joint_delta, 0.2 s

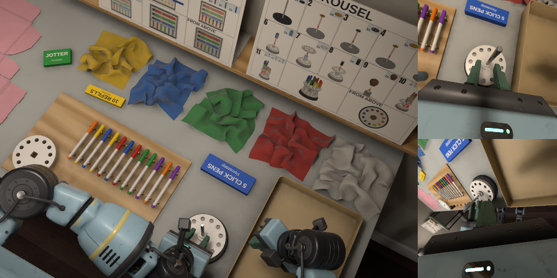R joints 123 31 -80 63 -65 89 -141, 625 -159 169, -10 51 -86, -11 -86 -50, 0. L joints 137 0 -112 94 67 -77 109, 567 -39 95, 61 10 -79, 16 -99 0, 28. Torso joints 351. Base. Camera 406 -198 1163, 33 26 -91, 62 -79 0

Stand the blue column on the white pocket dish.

R498499499499499499499501 L527542504575506489516502 T501
